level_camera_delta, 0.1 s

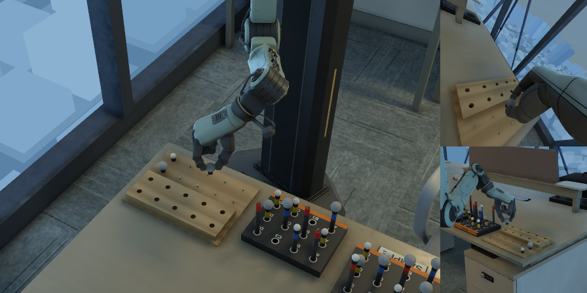R -22 1088 1097, -8 100 -1, -99 -8 -11, 7, tips 19 36 148, 21 73 150, 8 52 80, -13 49 71. Camera 1204, 0 68 73, 100 0 0

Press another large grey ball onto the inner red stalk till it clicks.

R541483473500490499493t501510498i501491498m500500497r500501497
